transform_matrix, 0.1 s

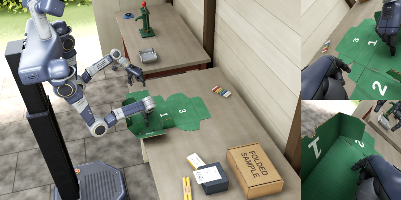R 454 -11 15, 1 1 -100, 3 100 1, 65, tips 17 -9 122, 16 99 126, 6 44 74, -10 40 66, -21 39 60. L 457 199 125, 5 -3 -100, -85 52 -6, 50, tips 15 -3 123, 15 -92 126, 6 -44 74, -10 -40 67, -22 -39 60. Base. Camera 256 -1456 1314, 13 77 -62, 97 -22 -8
right matrix: -0.999 0.034 0.009 0.454 0.035 0.999 0.012 -0.011 -0.008 0.013 -1.000 0.015; gripper: 0.065; thumb: 0.017 -0.009 0.122; index: 0.016 0.099 0.126; middle: 0.006 0.044 0.074; ring: -0.010 0.040 0.066; little: -0.021 0.039 0.060
left matrix: -0.522 -0.851 0.050 0.457 -0.853 0.521 -0.031 0.199 0.000 -0.059 -0.998 0.125; gripper: 0.050; thumb: 0.015 -0.003 0.123; index: 0.015 -0.092 0.126; middle: 0.006 -0.044 0.074; ring: -0.010 -0.040 0.067; little: -0.022 -0.039 0.060
base: 0.000 0.000 0.000

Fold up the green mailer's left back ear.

right matrix: -0.999 0.035 -0.001 0.451 0.035 0.999 -0.019 -0.013 0.001 -0.019 -1.000 0.005; gripper: 0.050; thumb: 0.017 -0.008 0.123; index: 0.016 0.092 0.127
left matrix: -0.595 -0.802 0.050 0.476 -0.804 0.593 -0.043 0.196 0.005 -0.066 -0.998 0.122; gripper: 0.036; thumb: 0.016 -0.015 0.109; index: 0.015 -0.083 0.114; middle: 0.006 -0.043 0.075; little: -0.021 -0.039 0.060
